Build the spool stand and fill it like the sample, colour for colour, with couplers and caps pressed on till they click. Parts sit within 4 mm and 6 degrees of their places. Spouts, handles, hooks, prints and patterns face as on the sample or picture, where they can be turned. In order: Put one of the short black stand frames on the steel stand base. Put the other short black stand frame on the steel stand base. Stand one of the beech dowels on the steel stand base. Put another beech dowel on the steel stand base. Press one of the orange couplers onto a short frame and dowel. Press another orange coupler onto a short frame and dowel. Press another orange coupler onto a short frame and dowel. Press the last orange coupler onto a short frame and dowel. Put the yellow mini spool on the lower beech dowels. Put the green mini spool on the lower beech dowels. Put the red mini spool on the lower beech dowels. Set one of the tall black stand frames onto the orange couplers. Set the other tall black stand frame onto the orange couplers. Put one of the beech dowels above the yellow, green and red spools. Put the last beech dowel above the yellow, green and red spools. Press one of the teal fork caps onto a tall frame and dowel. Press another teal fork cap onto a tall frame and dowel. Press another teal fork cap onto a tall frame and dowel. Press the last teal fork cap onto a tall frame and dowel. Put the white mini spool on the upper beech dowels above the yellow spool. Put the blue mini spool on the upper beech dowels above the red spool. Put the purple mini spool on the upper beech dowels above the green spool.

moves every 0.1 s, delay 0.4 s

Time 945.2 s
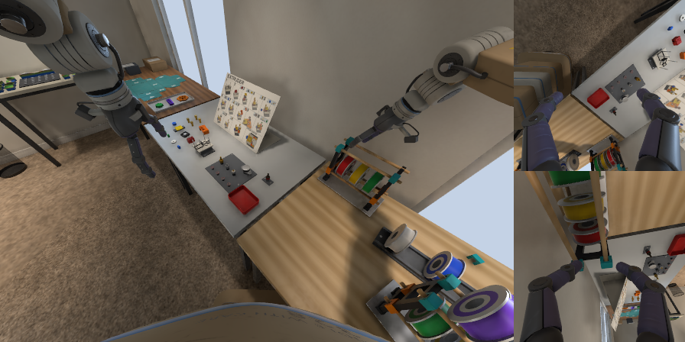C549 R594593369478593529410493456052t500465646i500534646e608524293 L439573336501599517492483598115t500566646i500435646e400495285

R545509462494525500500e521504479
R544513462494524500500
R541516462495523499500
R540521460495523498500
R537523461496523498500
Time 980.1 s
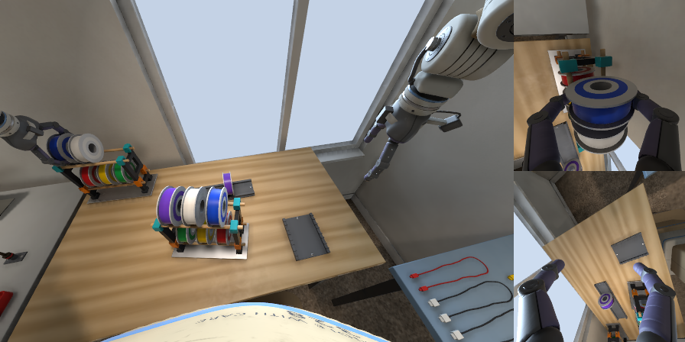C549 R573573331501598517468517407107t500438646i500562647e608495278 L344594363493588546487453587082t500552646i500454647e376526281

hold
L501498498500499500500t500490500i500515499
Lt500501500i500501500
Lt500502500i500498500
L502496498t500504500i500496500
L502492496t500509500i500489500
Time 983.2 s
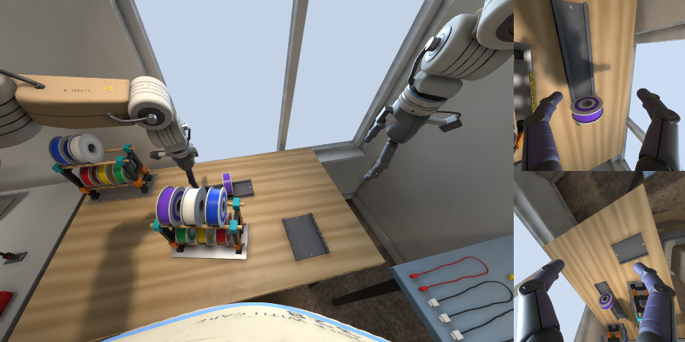C549 R573573331501598517468517407107t500438646i500562647e607495278 L451612356492593537482463591116t500566646i500434647e413527306

L511518503
L503513503
hold
L498501499500500500500
hold
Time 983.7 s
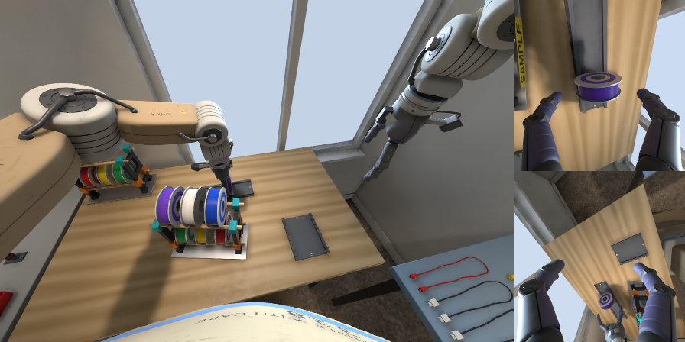C549 R572573331501598517468517407107t500438646i500562647e607495278 L473626357492594533480466592116t500566646i500434647e436538309

hold
L499498499
hold
L499501499t500495500i500505500
L498506500
L497510502t500496500i500504500
L496514504500501499500t500498500i500504500
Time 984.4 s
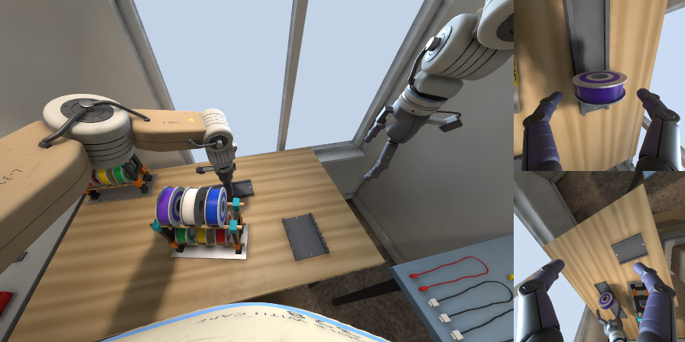C549 R572573331501598517468517407107t500438646i500562647e607495278 L474630358493594533480466592116t500566646i500434647e438540309

L496515504t500498500i500504500
L497512503t500498500i500504500
L499509501t500497500i500505500
L499504500t500497500i500505500
Lt500497500i500505500
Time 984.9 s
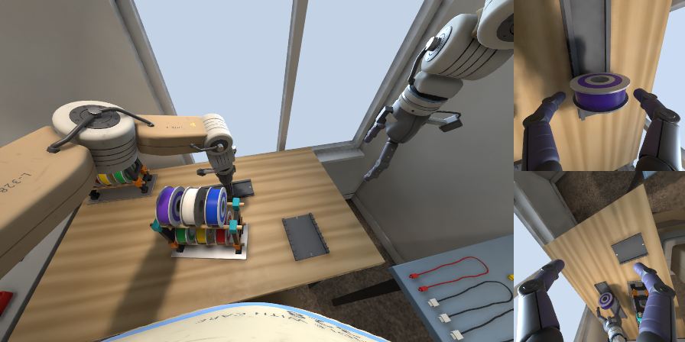C549 R572573331501598517468517407107t500438646i500562647e607495278 L473635359493594533481466592105t500561646i500440647e438544309

L499499499t500497500i500505500
Lt500497500i500505500
Lt500497500i500505500
Lt500496500i500505500
Lt500496500i500505500
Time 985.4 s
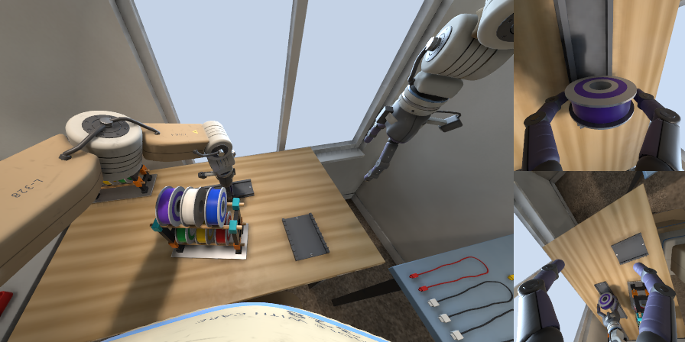C549 R572573331501598517468517407107t500438646i500562647e607495278 L473639361493594533481466592093t500557646i500447647e440547309

Li500506500
Lt500490500i500516499
Lt500483500i500526497
Lt500482500i500527497
Lt500479499i500528496
L497499499i500528496
L496499499
hold
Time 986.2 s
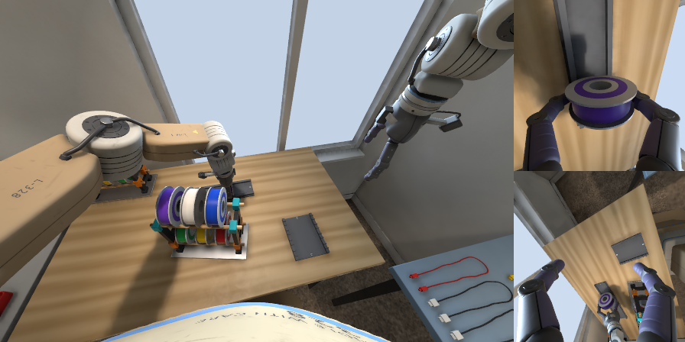C549 R572573331501598517468517407107t500438646i500562647e607495278 L473639361494594533481466592082t500552646i500454646e440547309

hold
L499498498
L499493498
L498485499
L492475499
L484466499
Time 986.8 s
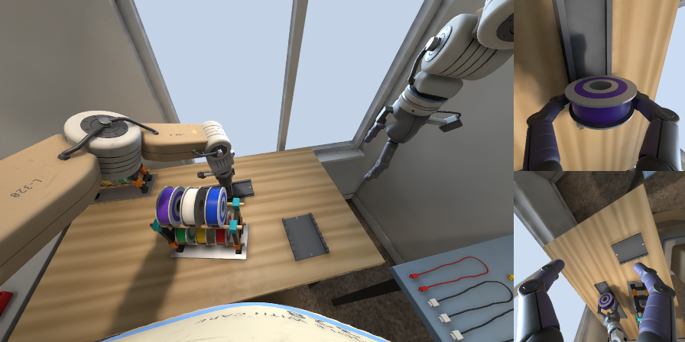C549 R573573331501598517468517407107t500438646i500562647e607495278 L472639361494594533481466592082t500552646i500454646e439547309

L471462500
L459462502
L451463502500501500500
L448464502e458475490
L448466502e462476487
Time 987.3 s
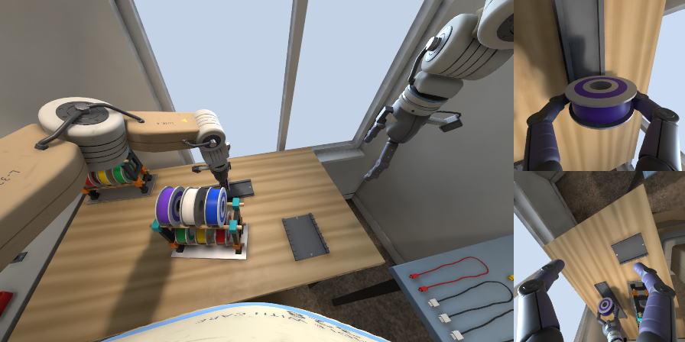C549 R572573331501598517468517407107t500438646i500562647e607495278 L469630361494594534481466592082t500552646i500454646e433540309

L448467502499501500500
L447467502
L446468502
L446469502500500501500
L448470502
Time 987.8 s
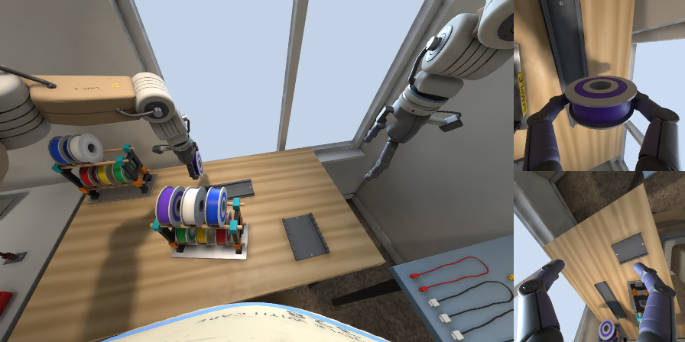C549 R573573331501598517468517407107t500438646i500562647e608495278 L444610363494594534482466592082t500552646i500454646e411526305

L447470502500501501500
L446472501
L444474501
L445479501
L446488501500501500500
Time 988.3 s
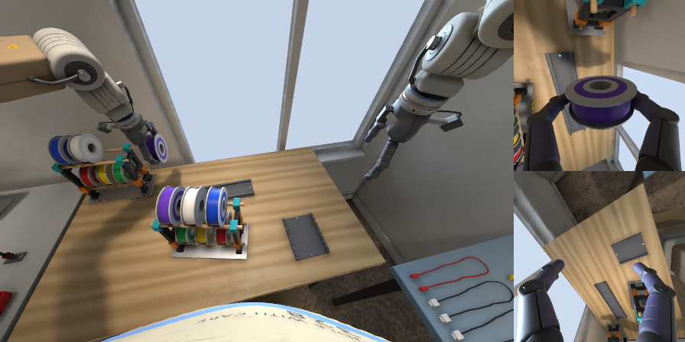C549 R573573331501598517468517407107t500438646i500562647e608495278 L412592365495594533483466593082t500552646i500454646e391518293

L448497501
L459509500501501501500
L475517499
L487517498
L497512499
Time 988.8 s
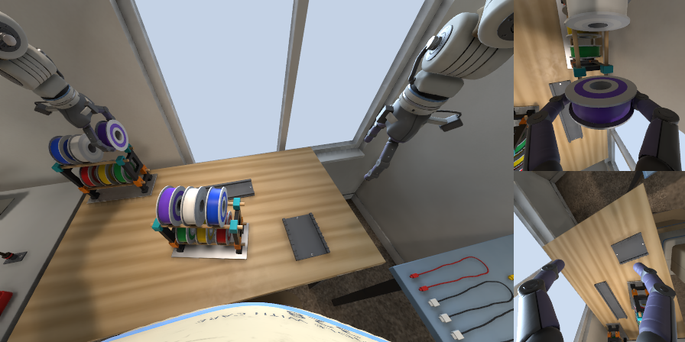C549 R573573331501598517468517407107t500438646i500562647e608495278 L381583366496594533484467593082t500552646i500454646e388516290

L501506498
hold
hold
hold
hold
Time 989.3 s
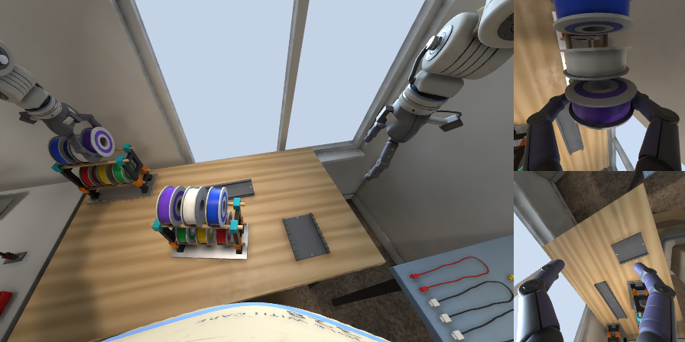C549 R573573331501598517468517407107t500438646i500562647e608495278 L370591367495594533485466593082t500552646i500454646e386521290

hold
L503498498
L504498498
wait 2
L504500499
L506503500500500501500
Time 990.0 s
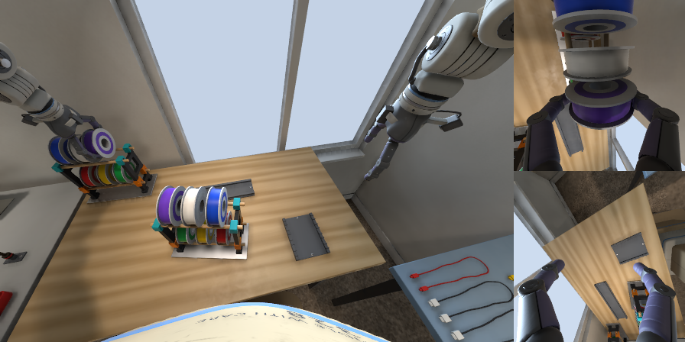C549 R573573331501598517468517407107t500438646i500562647e608495278 L371591367495594533485466593082t500552646i500454646e386521290

L505504500
L503504499
L501503498
L501501497
hold
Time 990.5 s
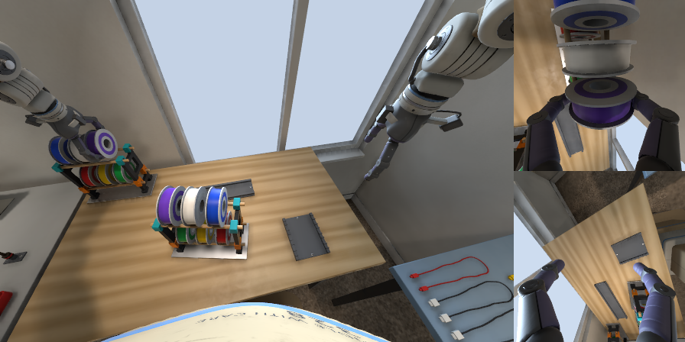C549 R573573331501598517468517407107t500438646i500562647e608495278 L372592367495594533485466593082t500552646i500454646e386522290

hold
hold
L501498499t500490500i500515499
L501499498t500499500i500500501
Lt500502500i500498500
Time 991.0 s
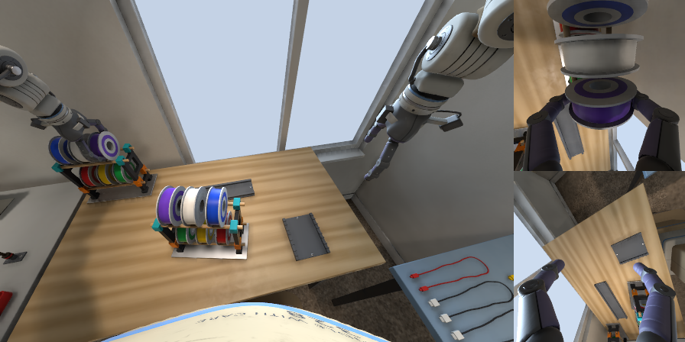C549 R573573331501598517468517407107t500438646i500562647e608495278 L372595367495594533485466593082t500552646i500454646e385523290

L502497498t500504500i500497500
L502492496t500509500i500489500
L503486494500501500500t500511500i500486500
L506478491499504501500t500506500i500490500
L512471488499508502500t500501500e501480494
L526470483497515504500
